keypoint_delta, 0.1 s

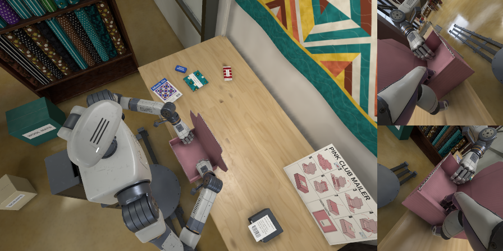R 58 1203 243, 16 98 8, -48 1 88, 45, tips 15 17 124, 21 77 125, 4 77 125, -13 78 121, -28 79 110. L -50 1199 446, 23 97 4, -48 8 87, 45, tips 15 -16 124, 21 -77 126, 4 -77 125, -13 -77 122, -28 -79 110. Base. Camera 2021, -2 92 40, 100 2 0

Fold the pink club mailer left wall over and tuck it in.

R499510500495499507510501480t501504500i502494500m500499500r500500500l500500500 L484505488537487515533487523t500501500i500500500m500500500r500500500l500500500 B500500500
